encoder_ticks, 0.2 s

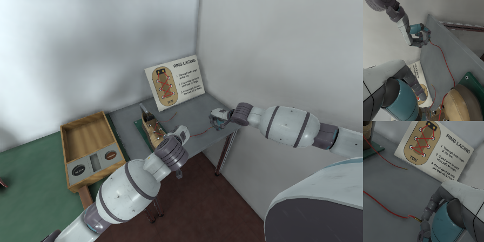R joints 17 69 -28 108 36 -42 41, 605 -456 870, 11 1 -99, 99 1 11, 0, tips 24 48 133, 28 67 135, 8 55 79. L joints 42 14 -66 119 -9 -77 -14, 561 -159 978, 74 27 -62, -35 94 0, 7, tips 21 -39 153, 23 -78 155, 9 -54 93. Torso joints 554. Base. Head -23 45. Camera 122 -32 1536, 65 -28 -71, -40 -92 0
2247,2831,1725,3279,2455,1573,2519,0,24,48,133,28,67,135,8,55,79,2527,2208,1296,3401,1941,1174,1892,7,21,-39,153,23,-78,155,9,-54,93,554,0,0,2048,1783,2564

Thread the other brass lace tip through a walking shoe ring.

2313,2864,1653,3272,2630,1668,2294,0,25,52,131,29,62,133,8,55,79,2530,2204,1301,3397,1965,1178,1888,7,21,-39,153,23,-78,155,9,-54,93,554,0,0,2048,1784,2565
